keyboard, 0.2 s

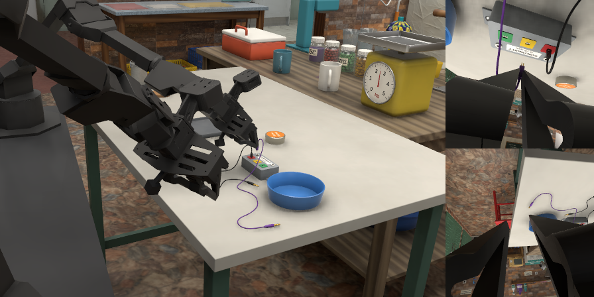R -10 345 669, 47 77 43, -74 7 67, 22. L 85 418 1050, 64 68 35, -49 1 87, 4. Camera 494, 1 38 92, 100 -3 0

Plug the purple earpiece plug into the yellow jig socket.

L> d1 f6 w2 l1 x4
